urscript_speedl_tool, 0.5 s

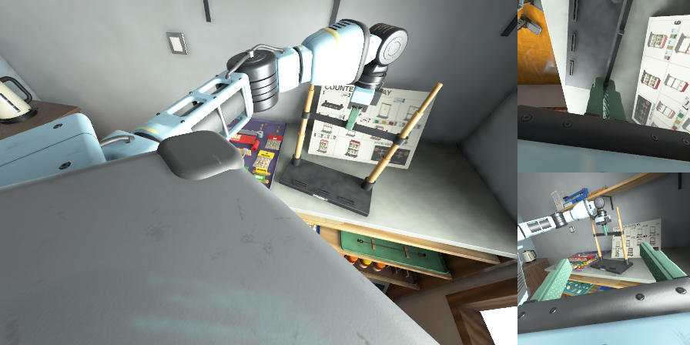R 485 282 -150, -27 -18 94, 96 1 28, 101. L 281 320 495, 1 100 0, 47 0 88, 4. Base. Head 50 47. Camera 575, 0 74 68, 100 0 0

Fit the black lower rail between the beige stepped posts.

speedl(in_tool([0.000, 0.000, 0.000, 0.00, 0.00, 0.00]), a=5) # right
rq_move(21) # right
speedl(in_tool([0.002, -0.002, 0.116, -0.01, -0.04, 0.00]), a=5) # left
rq_move(255) # left
set_base([0.000, 0.000, 0.000])
set_head([0.00, 0.00])
